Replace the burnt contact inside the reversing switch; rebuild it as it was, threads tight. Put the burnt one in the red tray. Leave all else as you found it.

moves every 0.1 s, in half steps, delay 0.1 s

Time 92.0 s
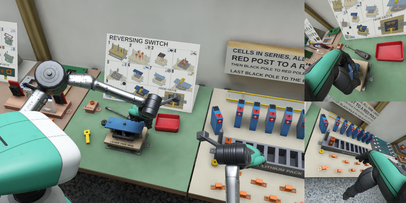C543 R553713396500600499568501573096t515488623i521606624m504606625r487607622l472604602e525704305 L479736468499600500546500411000t517466607i519445608m507457566r490459559l479460554e409665455

L535518496498570498500
L535518496498570500500
L535518496500572500500
L535518496500572498500e477512517
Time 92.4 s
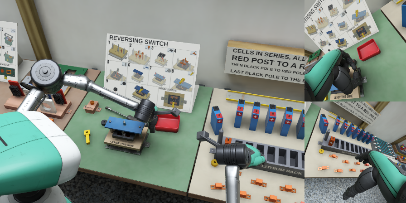C543 R553713396500600499568501573096t515488623i521606624m504606625r487607622l472604602e525704305 L486739467499600500497500400000t517466607i519445608m507457566r490459559l479460554e404666458

L535518496498570498500e475512516
L533518495498570498500e477516517
L533520497498570498500e481524517
L535518498498572498500e483524516
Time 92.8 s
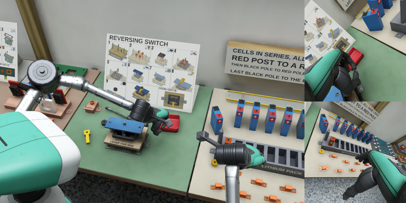C543 R553713396500600499568501573096t515488623i521606624m504606625r487607622l472604602e525704305 L495744466499600500443500418000t517466607i519445608m507457566r490459559l479460554e400669462

L533518497498572498500t501497499m500499500e488528514
L527512498498570498500
L518512499498568498500
L514508500498568498500
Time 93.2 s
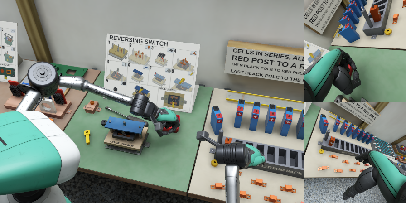C543 R553713396500600499568501573096t515488623i521606624m504606625r487607622l472604602e525704304 L501747465499600500410499457000t518466607i519445608m507456566r490459559l479460554e398674464

L514512500500568498500
L522522500500558498500
L531534497500546498500
L531554495500526498500e536546490
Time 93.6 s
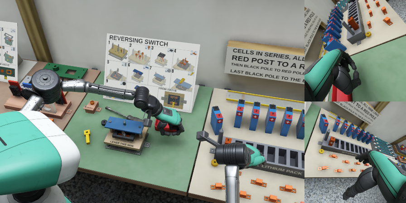C543 R553713396500600499568500573096t515488623i521606624m504606625r487607622l472604602e525704304 L505750465499600500400499502000t518466607i519445608m507456566r490459559l479460554e398685466

L527568496e534540487
L516562499e524530490
L506542499
L500526500
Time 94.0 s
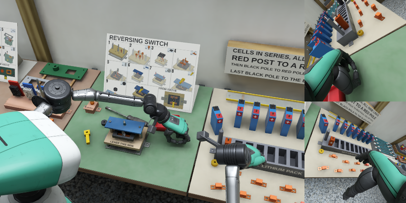C543 R553713396500600499568501573096t515488623i521606624m504606625r487607622l472604602e525704304 L510761464500600500401500513000t518466607i519445608m507456566r490459559l479460554e405694464

L498518500
hold
hold
hold
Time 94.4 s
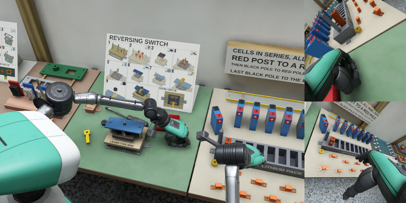C543 R553713396500600499568500573096t515488623i521606624m504606625r487607622l472604602e525704304 L510767464500600500401500513000t518466607i519445608m507456566r490459559l479460554e406696464

Lt500498499i500502499
Lt499500500i500501500
Lt500501500i500499500
Lt500502500i500498500
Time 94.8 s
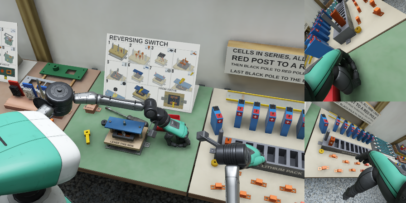C543 R553713396500600499568501573096t515488623i521606624m504606625r487607622l472604602e525704304 L510767464500600500401500513001t518466607i519445608m507456566r490459559l479460554e406696464

Lt500503500i499497500
Lt500505500i499493500m500500502r500500502l500500501
L500498500t500502500r500501504l500501502
Lm500500502r500501505l500501504
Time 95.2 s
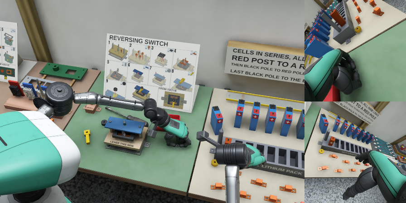C543 R553713396500600499568501573096t515488623i521606624m504606625r487607622l472604602e525704304 L510767464500600500401500513006t518469607i518441608m507456567r490459560l479460554e406696464

Lm500500505l500501504
L500498500m500500505l501501502
L500486500m500501505r500500501l501500502
L500468500m500500502r500500501
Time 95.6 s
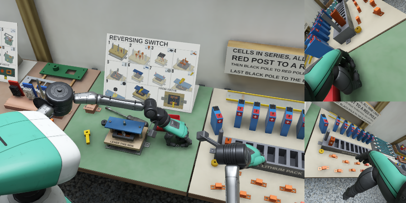C543 R553713396500600499568501573096t515488623i521606624m504606625r487607622l472604602e525704304 L510767464500600500401500513008t518469607i518437608m507456572r490460565l479461559e406696464

L492442501l500500501
L482420501
L465410506500504500500e457452515
L443422511500508500500
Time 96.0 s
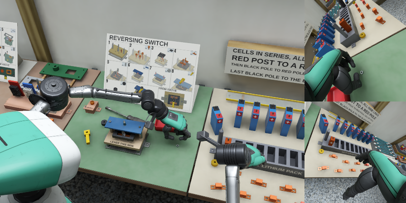C543 R553713396500600499568501573096t515488623i521606624m504606625r487607622l472604602e525704304 L509756465500600500401500513008t518469607i518437608m507456574r490460566l479461560e402691465

L440444510500524502500
L454468507500548502500
L469484505500566502500
L473492506500574502500e519528495
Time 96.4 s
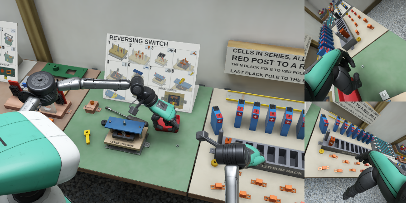C543 R553713396500600499568500573096t515488623i521606624m504606625r487607622l472604602e525704305 L497743467500600501407500536008t518469607i518437608m507456574r490460566l479461560e393687468

L463490506500574502500e519518495
L444484509498574500500e511510498
L429484513498574502500e504506499
L425480514500574502500
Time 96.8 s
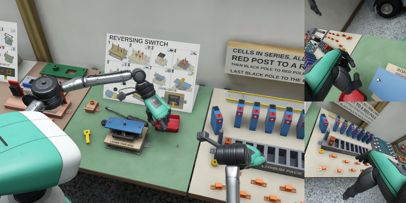C543 R553713396500600499568501573096t515488623i521606624m504606625r487607622l472604602e525704305 L490741468500600501433500574008t518469607i518437608m507456574r490460566l479461560e395692468

L425482514500574502500
L427480514500574502500
L427480514500574502500e505488497
L425482512502574502500e500484500
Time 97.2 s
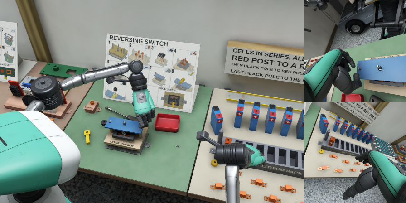C543 R553713396500600499568501573096t515488623i521606624m504606625r487607622l472604602e525704305 L473737471501600500486500599008t518469607i518437608m507456574r490460566l479461560e395692468

L425480512502574502500e494486501
L425484514502574502500e487488504
L431482513502574502500e488464502
L440486510501572504500e489430492
